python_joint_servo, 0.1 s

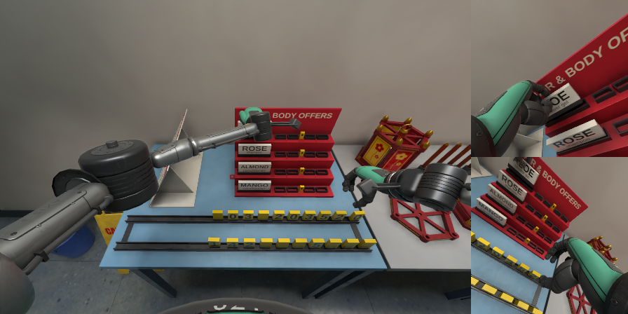R joints 45 94 -72 130 39 -42 61, 379 -329 206, 1 0 -100, 100 0 1, 35, tips 15 22 124, 23 72 125, 6 72 125, -10 40 66, -21 39 60. L joints 68 -2 -85 54 9 -60 82, 657 -68 225, 38 4 -92, -92 -7 -38, 0, tips 19 -60 114, 22 -79 127, 6 -36 72, -10 -40 66, -22 -39 60. Torso joints 428. Base. Head 0 46. Camera 82 0 669, 69 0 -72, 0 -100 0
right.servo_j([0.785, 1.637, -1.262, 2.266, 0.673, -0.739, 1.060])
right.gripper.move(0.035)
right.move_thumb(0.015, 0.022, 0.124)
right.move_index(0.023, 0.072, 0.125)
right.move_middle(0.006, 0.072, 0.125)
right.move_ring(-0.010, 0.040, 0.066)
right.move_little(-0.021, 0.039, 0.060)
left.servo_j([1.182, -0.028, -1.476, 0.935, 0.153, -1.054, 1.427])
left.gripper.move(0.000)
left.move_thumb(0.019, -0.060, 0.114)
left.move_index(0.022, -0.079, 0.127)
left.move_middle(0.006, -0.036, 0.072)
left.move_ring(-0.010, -0.040, 0.066)
left.move_little(-0.022, -0.039, 0.060)
torso.move(0.428)
base.move(0.000, 0.000, 0.000)
head.move(0.000, 0.799)

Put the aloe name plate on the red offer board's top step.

right.servo_j([0.786, 1.638, -1.262, 2.267, 0.673, -0.739, 1.060])
right.move_middle(0.007, 0.072, 0.125)
left.servo_j([1.201, -0.036, -1.524, 0.911, 0.180, -1.034, 1.457])
left.move_thumb(0.021, -0.070, 0.107)
left.move_index(0.021, -0.072, 0.126)
left.move_middle(0.006, -0.035, 0.072)
left.move_ring(-0.010, -0.041, 0.065)
left.move_little(-0.021, -0.039, 0.060)
